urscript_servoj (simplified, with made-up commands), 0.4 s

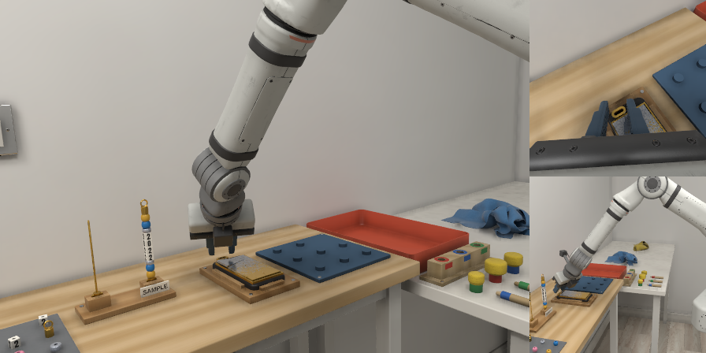R joints -31 51 91 -87 23 -64, 715 293 50, 67 -5 -74, -9 -100 -1, 27. Torso joints 544. Camera -109 401 320, 96 -23 -17, -24 -97 -5
servoj([-0.5437, 0.8909, 1.5960, -1.5253, 0.4047, -1.1186])
rq_move(194)
set_torso([0.544])

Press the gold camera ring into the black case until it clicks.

servoj([-0.5138, 0.8746, 1.6362, -1.7432, 0.3051, -1.0329])
rq_move(255)
